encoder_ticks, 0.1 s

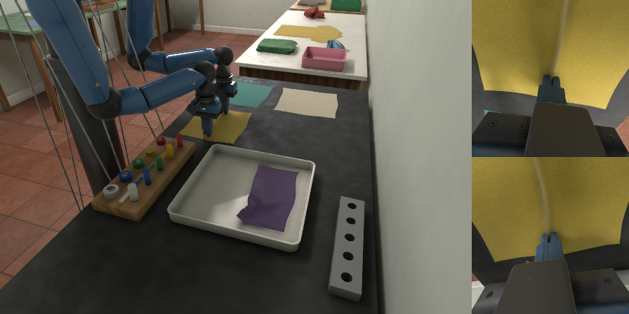R joints -52 4 97 0 -101 -38, 310 85 14, 0 0 -100, 100 1 0, 2. L joints 13 -19 119 0 -99 -102, 310 268 13, 0 1 -100, -100 -2 0, 3. Torso joints 711. Base. Camera 710 -812 594, -25 78 -58, 95 31 0
1451,2090,3148,2050,904,1615,2,2193,1830,3398,2045,919,891,3,711,0,0,2048

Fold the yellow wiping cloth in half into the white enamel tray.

1452,2089,3145,2049,908,1615,0,2193,1831,3394,2045,922,891,6,711,0,0,2048
